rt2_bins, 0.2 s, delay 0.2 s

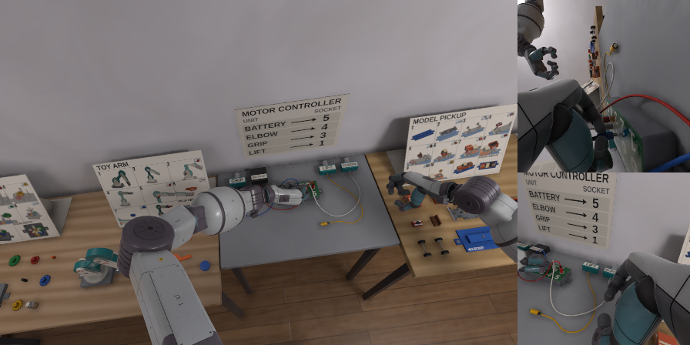R 590 -291 178, -3 45 -89, 100 8 1, 11, tips 24 36 133, 26 81 135, 9 55 93. L 763 6 60, 73 -47 -50, 50 86 -8, 0, tips 23 -43 133, 27 -70 135, 9 -55 79. Base. Camera 186 162 1077, 55 0 -83, -12 -99 -8

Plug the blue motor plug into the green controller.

0 128 128 128 128 128 128 231 128 128 128 128 128 128 128 128 128 128 128 128 128 128 128 255 128 124 126 129 131 126 128 128 128 128 128 128
